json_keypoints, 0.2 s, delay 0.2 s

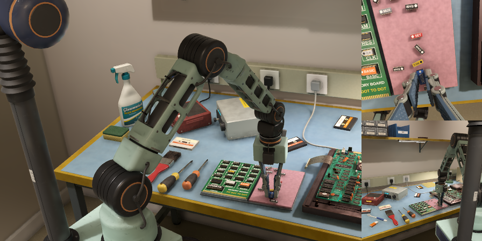R 539 -90 860, 0 0 -100, 37 -93 0, 14. Base. Camera -585 -769 1815, 65 60 -46, 63 -77 -10
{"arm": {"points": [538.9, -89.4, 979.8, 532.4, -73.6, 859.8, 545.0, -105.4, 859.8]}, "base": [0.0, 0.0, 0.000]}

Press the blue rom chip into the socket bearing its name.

{"arm": {"points": [538.9, -88.9, 991.3, 534.9, -79.7, 871.3, 542.4, -98.3, 871.3]}, "base": [-0.1, 0.0, 0.000]}
